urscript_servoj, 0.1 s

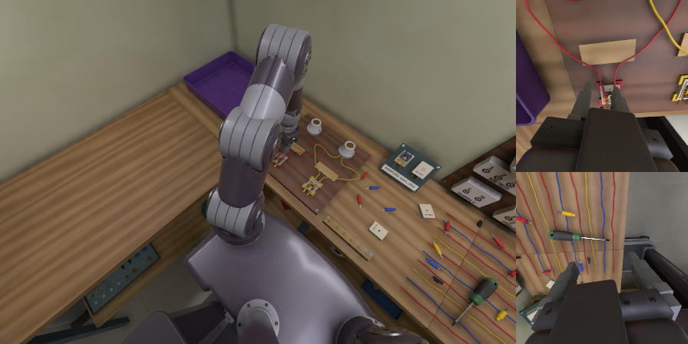R joints 40 7 36 91 0 45 42, 347 -428 171, 1 0 -100, -99 -13 -1, 94. L joints 22 33 22 102 -1 23 -37, 406 331 47, 0 1 -100, -29 -96 -1, 38. Torso joints 700. Base. Camera -12 46 744, 34 34 -88, 71 -70 0
servoj([0.6998, 0.1211, 0.6262, 1.5969, 0.0068, 0.7863, 0.7373]) # right
rq_move(0) # right
servoj([0.3865, 0.5714, 0.3826, 1.7830, -0.0242, 0.4048, -0.6544]) # left
rq_move(153) # left
set_torso([0.700])
set_base([0.000, 0.000, 0.0000])

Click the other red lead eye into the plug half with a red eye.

servoj([0.3892, 0.5621, 0.3876, 1.7969, -0.0686, 0.4017, -0.9316]) # left
set_base([0.000, 0.000, 0.0002])
